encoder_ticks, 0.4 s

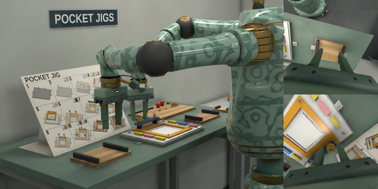R joints 104 10 -123 81 125 -73 134, 503 -52 70, 0 -1 -100, 75 66 -1, 39. L joints 91 50 -92 99 118 -103 61, 487 264 126, 0 0 -100, 35 94 0, 50. Torso joints 361. Base. Camera -39 1518 479, 31 -93 -19, -95 -32 -2
3234,2159,654,2964,3471,1223,3568,39,3084,2620,1005,3179,3393,879,2739,50,361,0,0,2048

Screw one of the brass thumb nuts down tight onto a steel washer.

3168,2194,757,2963,3411,1131,2984,39,3083,2620,1005,3179,3393,879,2739,50,361,0,0,2048
